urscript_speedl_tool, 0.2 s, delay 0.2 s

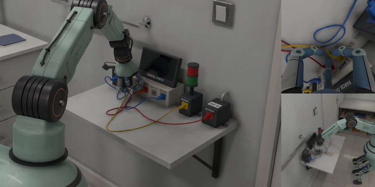R -34 845 1817, 17 97 18, 68 -24 69, 20, tips 0 -18 133, 15 9 132, -15 9 133. Base. Camera 1666, 0 43 90, 100 -1 0

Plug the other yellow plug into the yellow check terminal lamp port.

speedl(in_tool([0.000, -0.035, -0.065, 0.00, 0.00, 0.00]), a=5)
rq_move(220)
set_thumb([0.000, 0.000, 0.000])
set_index([0.000, 0.000, 0.000])
set_middle([0.000, 0.000, 0.000])
set_base([0.000, 0.000, 0.00])
